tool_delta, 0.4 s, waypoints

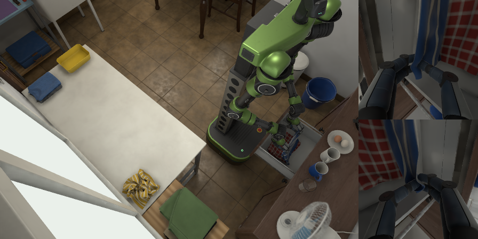R 697 1683 526, 58 69 -44, 52 -72 -46, 0, tips 0 -5 141, 12 8 145, -12 8 145. L 817 1684 664, 48 69 -54, -52 72 46, 0, tips 0 7 142, 12 -8 145, -12 -7 144. Base. Camera 1827, -3 91 42, 100 3 0

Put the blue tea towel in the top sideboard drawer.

R499447506536500502500t500516491i500486493m500483492 L499552506464500497501t500484491i500515493m500514494 B500500500
